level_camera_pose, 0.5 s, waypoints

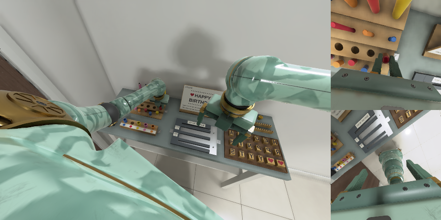R 165 358 195, 0 100 0, 81 0 -59, 110. L -32 640 534, 4 98 18, 96 0 -26, 20. Base. Camera 1488, 0 79 62, 100 0 0
R541590299500600500581500441110 L492660384504598518596500474020 B500500500

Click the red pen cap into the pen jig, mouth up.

L491652383504598517596500474000
